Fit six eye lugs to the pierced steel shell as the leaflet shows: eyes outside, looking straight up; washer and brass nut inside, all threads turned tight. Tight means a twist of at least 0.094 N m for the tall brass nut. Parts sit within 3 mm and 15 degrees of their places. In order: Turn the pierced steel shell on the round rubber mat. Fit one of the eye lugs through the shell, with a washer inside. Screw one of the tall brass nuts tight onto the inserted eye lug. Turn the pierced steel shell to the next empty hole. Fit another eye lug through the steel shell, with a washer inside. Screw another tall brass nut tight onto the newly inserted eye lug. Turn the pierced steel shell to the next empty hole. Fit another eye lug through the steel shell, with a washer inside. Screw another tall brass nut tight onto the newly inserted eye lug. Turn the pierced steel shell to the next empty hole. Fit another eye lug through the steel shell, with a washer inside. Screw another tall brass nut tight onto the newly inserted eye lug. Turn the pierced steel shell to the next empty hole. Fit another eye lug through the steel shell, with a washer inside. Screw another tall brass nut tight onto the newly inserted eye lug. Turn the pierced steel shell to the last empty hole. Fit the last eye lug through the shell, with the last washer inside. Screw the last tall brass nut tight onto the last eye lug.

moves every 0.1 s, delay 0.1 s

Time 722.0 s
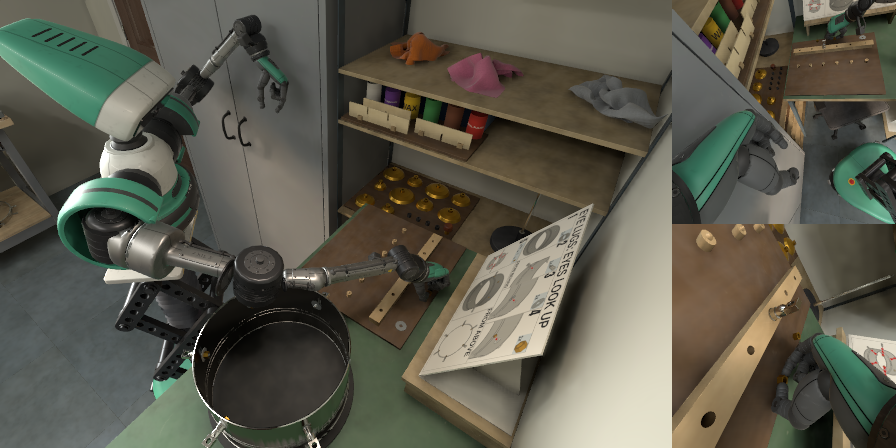C542 R565705405527594479560500580003t517532607i518557608m506543574r490540566l479539560e462642367 L450624520474594476403476510018t515476625i515430626m507457574r490460566l478461560e380625564

Rt501506497i501494497
Rm500500497r500500497l501500497
Rt500506498i501493497m500500497r500500497l501501498
Rm500500497r500500497l501501498
Rm500500497r500500497l500500498
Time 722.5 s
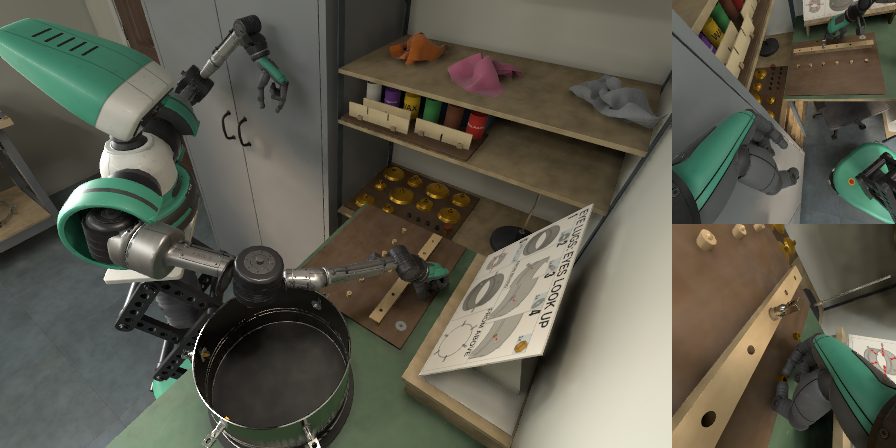C542 R565705404527594479560500580002t518534606i518557608m506543570r490540562l479540556e462642367 L450624520474594476403476510018t515476625i515430626m507457574r490460566l478461560e380625564

hold
Rm500500497r500500497l500500498
R500499500
Rm500500497r500501498l500501498e501495499
R500498500
R500497499
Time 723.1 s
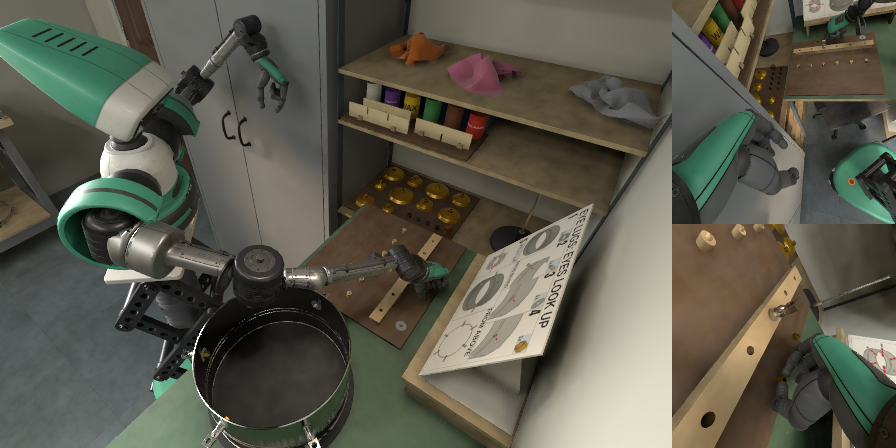C542 R565705404527594479560500580002t518533607i518557608m506543565r490541558l479541552e462641367 L450624520474594476403476510018t515476625i515430626m507457574r490460566l478461560e380625564

R500496500m500501499r499501499l500501499
R499496500
R499495501
R500493500m500501499r500501499
R500489500
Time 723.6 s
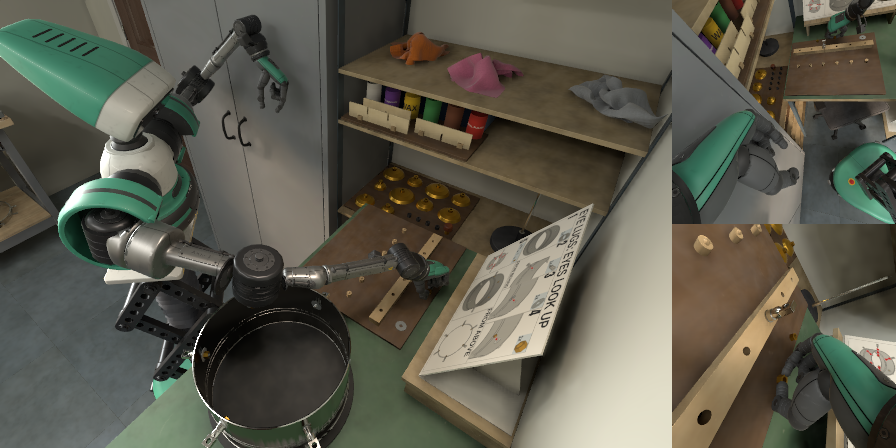C542 R565703405527594479560500580002t518533607i518557608m506544563r490542557l478542551e462640366 L450624520474594476403476510018t515476625i515430626m507457574r490460566l478461560e381626564

R500484500
R500476500
R500470500
R497466501
R493464502
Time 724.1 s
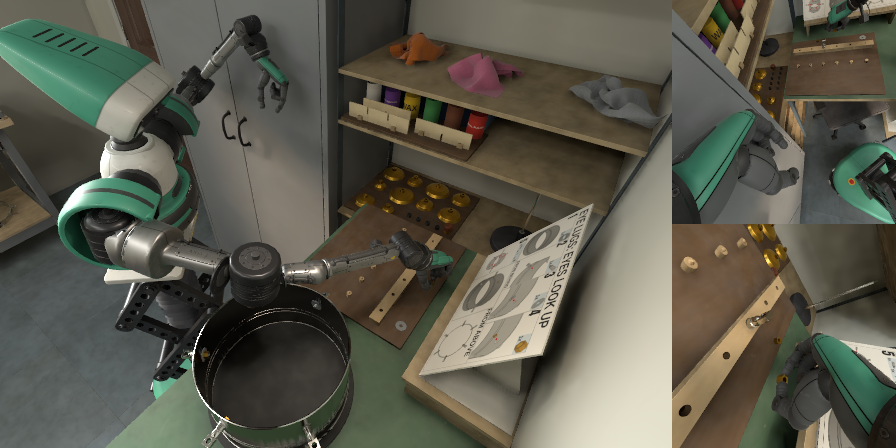C542 R565692405527594479560500580003t518533607i518557608m506545563r490542556l478542551e462635363 L450624520474594476403476510018t515476625i515430626m507457574r490460566l478461560e381626564

R486465502
R478466504
R469468505e487480469
R462469507e484478468
R456471508
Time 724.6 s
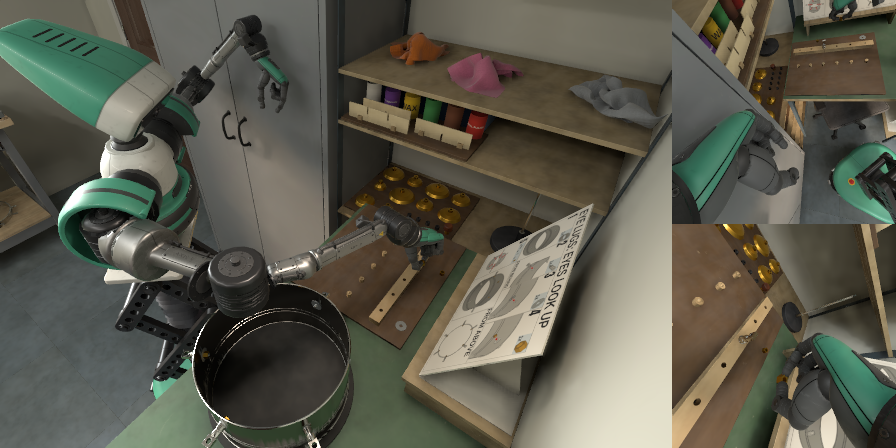C542 R554675406528594479560500580002t518533607i518557608m506545563r490542556l478542551e459626351 L450624520474594476403476510018t515476625i515430626m507457574r490460566l478461560e381626564

R453472509
R453473509
R455475508
R462478507
R469482506e489490489
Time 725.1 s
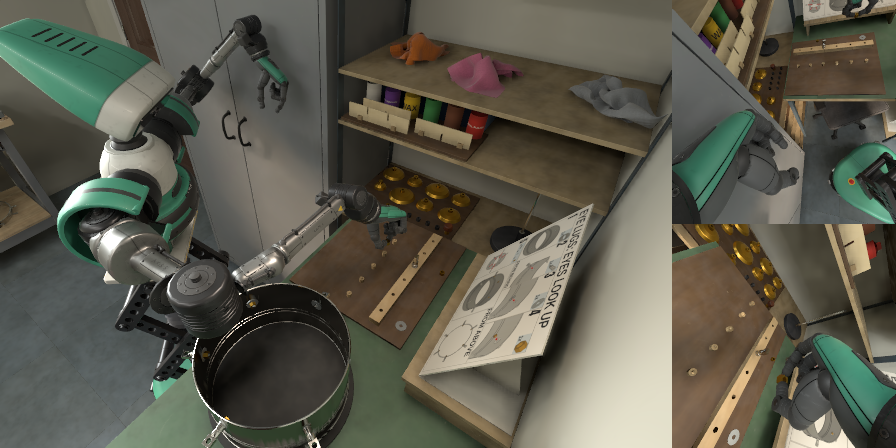C542 R530661410528594479560500580002t518533607i518557608m506545562r490542556l478542551e450619337 L450624520474594476403476510018t515476625i515430626m507457574r490460566l478461560e380625564

R477487505
R485492503
R493496501
R498499500
hold
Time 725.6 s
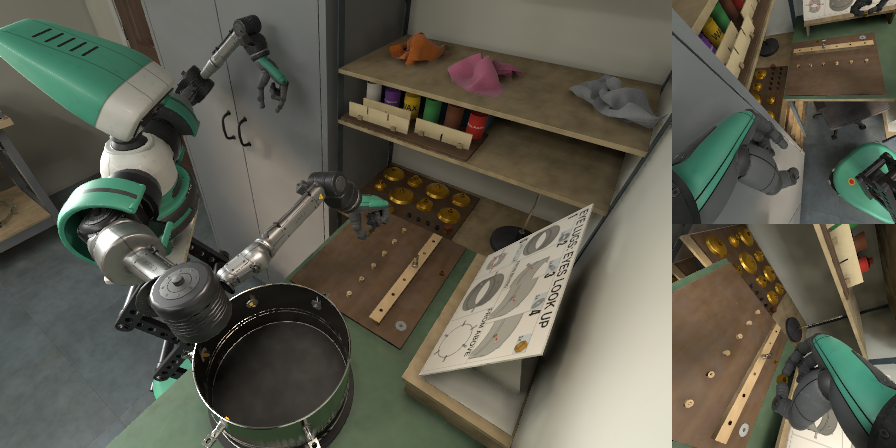C542 R521656412527594479560501580003t518533607i518557608m506545562r490542556l478542551e446616333 L450624520474594476403476510018t515476625i515430626m507457574r490460566l478461560e381626564

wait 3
R500499501
hold
hold
R500500500
hold
hold
B500498492
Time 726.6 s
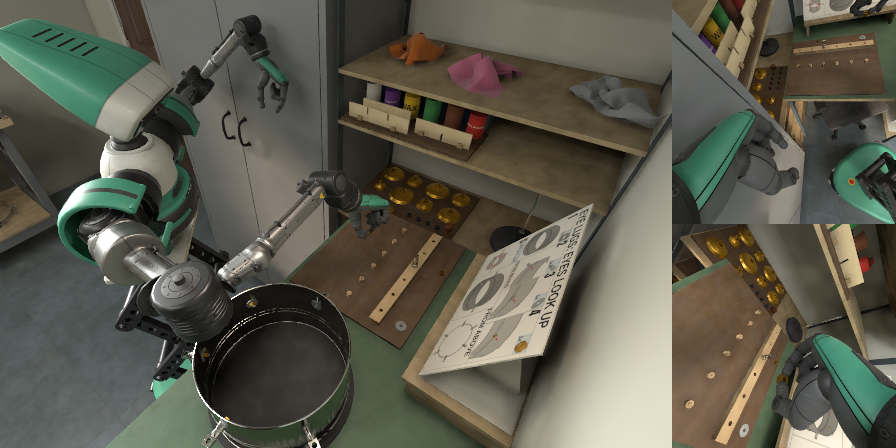C542 R522656412527594479560501580003t518533607i518557608m506545562r490542556l478542551e447616334 L450624520474594476403476510018t515476625i515430626m507457574r490460566l478461560e380626564

B501494478
B502490461
R501500497501500499500 B502487448
B502484437
B503482430
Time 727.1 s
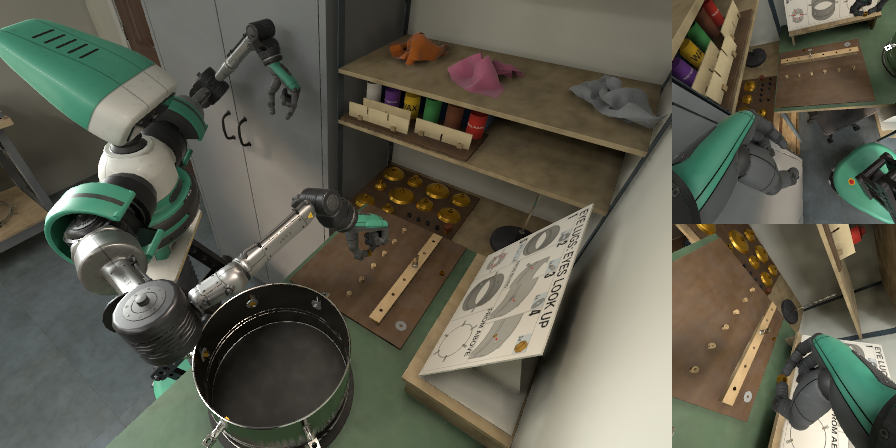C542 R519656391525594476569500572003t518533607i518557608m506545562r490542556l478542551e437616324 L461624506472594479405476521018t515476625i515430626m507457574r490460566l478461560e394626560

B503482426
R499500500 B502483427
B502484433
B502486442
B502488455
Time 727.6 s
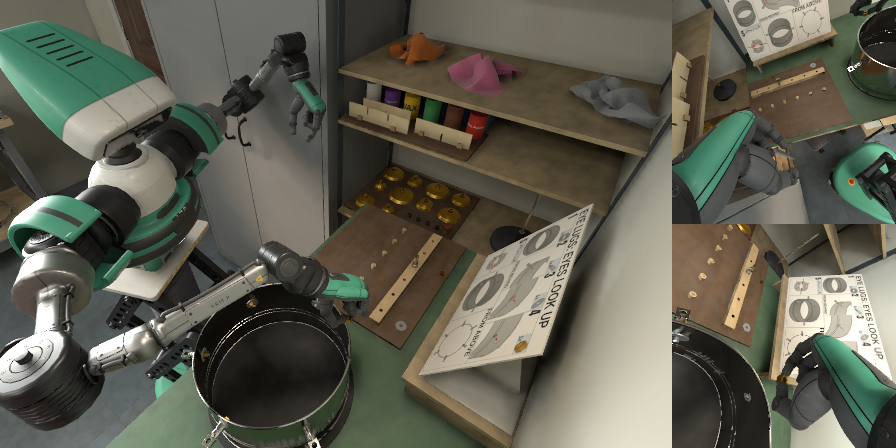C542 R505656349518594471585500553003t518533607i518557608m506545562r490542556l478542551e409616304 L478624475467594487414476544018t515476625i515430626m507457574r490460566l478461560e427626544

B501492470
B501497486
hold
hold
hold
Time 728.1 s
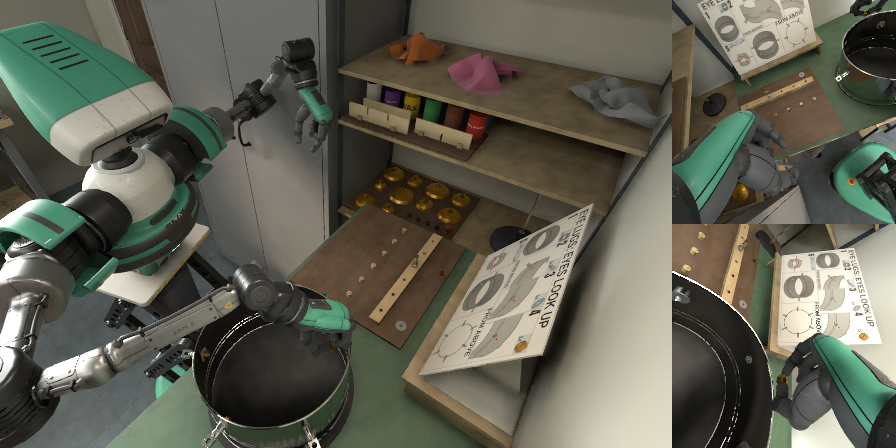C542 R499656337516594469589500546003t518533607i518557608m506545562r490542556l478542551e397616299 L481624465467594490417476551018t515476625i515430626m507457574r490460566l478461560e438626535

hold
hold
hold
hold
hold
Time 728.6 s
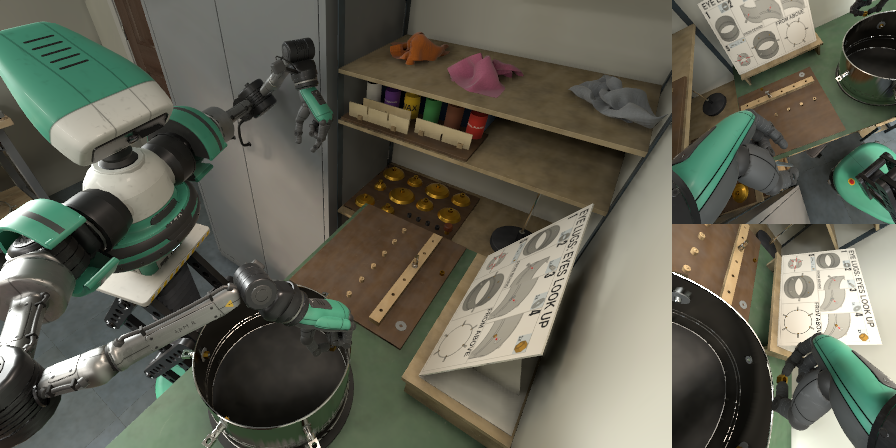C542 R499656337516594469589500546003t518533607i518557608m506545562r490542556l478542551e397616299 L481624465467594490417476550018t515476625i515430626m507457574r490460566l478461560e438626535

hold
hold
R499500501502502501500 L501503496500498502500
R498499503504505502500 L503506492499496505500
R497499506507508504500 L507511487499493510500
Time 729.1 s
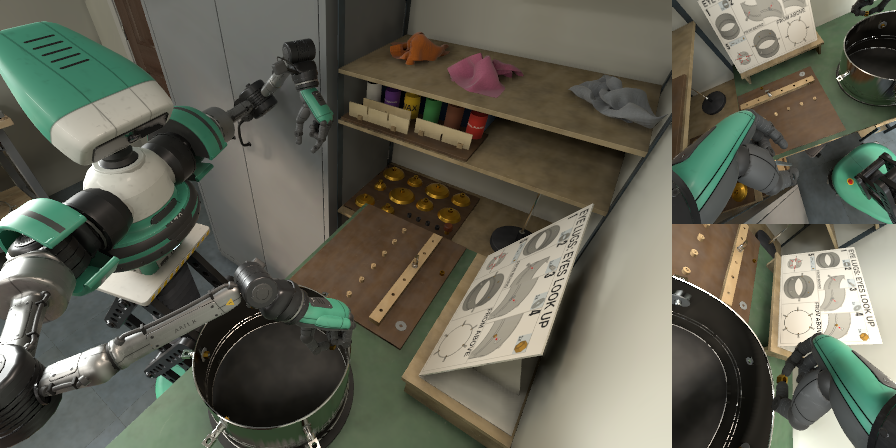C542 R499656338514594471590500545003t518533607i518557608m506545562r490542556l478542551e397616299 L482624464465593489417475549018t515476625i515430626m507457574r490460566l478461560e439626535

R496499508510511506500 L510516482499491513500
R495500510513515508500 L512522475498488517500
R493500512516517509500 L513526471497486520500e520512483
R492499514517519509500 L514529468497484522500e519511482
R491499514517520510500t499505497i502493495r500501500 L514530468497483523500e518514481
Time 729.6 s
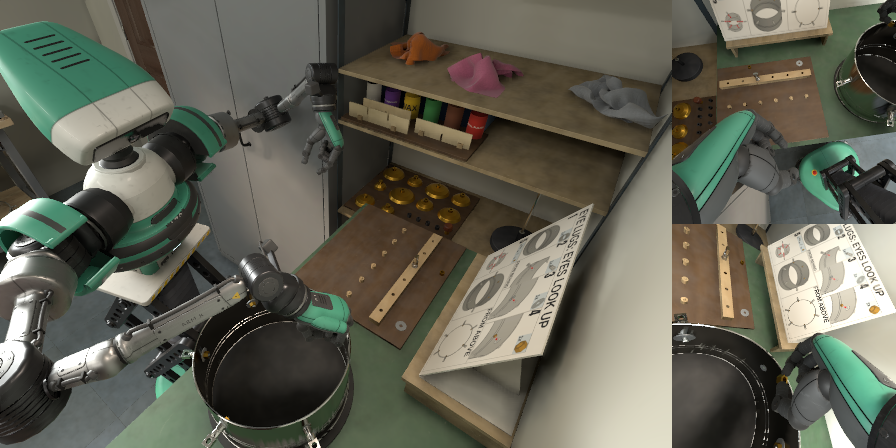C542 R495656344495600494598506519003t518533607i518557608m506545562r490542556l478542551e400615300 L487636450440576474420449532018t515476625i515430626m507457574r490460566l478461560e452635525

R491500514518520510500 L513531468497483523500e517517480
R491500514518520510500 L513530468497483523500
R491500514518520510500 L513530468497484522500
R490501514518520511500 L513531468498484522500
R489501514518520511500e495501498 L512531468498483523500
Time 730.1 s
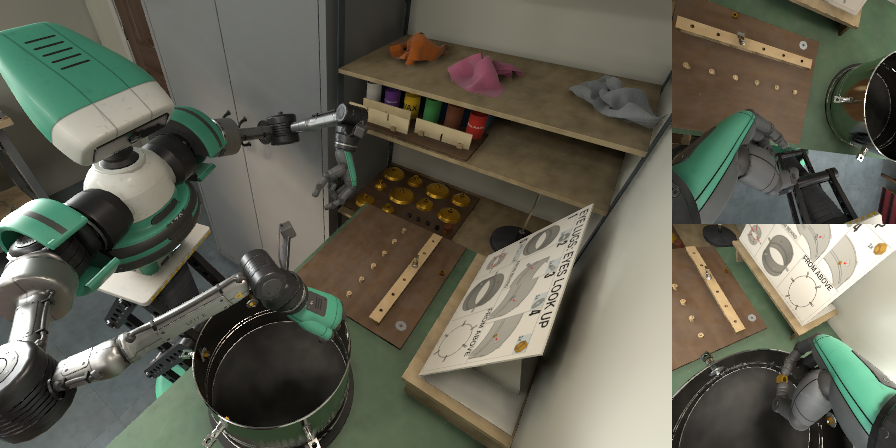C542 R490656352482595526597521490002t517534606i519557608m506545562r490543556l478542551e401616300 L494649434426548453439423516018t515476625i515430626m507457574r490460566l478461560e458643517

R489501514518519510500e494501497 L512530467497483523500
R490501513518519510500 L512530468497483523500
R490503513518520510500 L511531468497483523500
R490505512518520510500 L510531468497483523500
R491508509518520509500 L509530467497483522500
